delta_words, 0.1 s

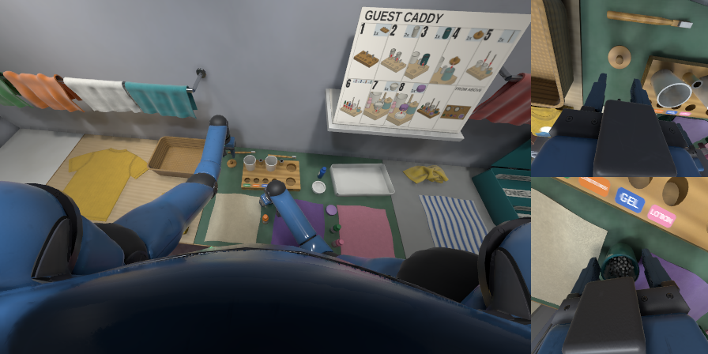R 17 853 321, -11 98 17, 86 0 51, 76. L -199 783 555, 0 100 0, 100 0 -8, 44. Base. Camera 902, 0 88 47, 100 0 0

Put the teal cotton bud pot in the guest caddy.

R right 0 close 5 L right 0 B500500500
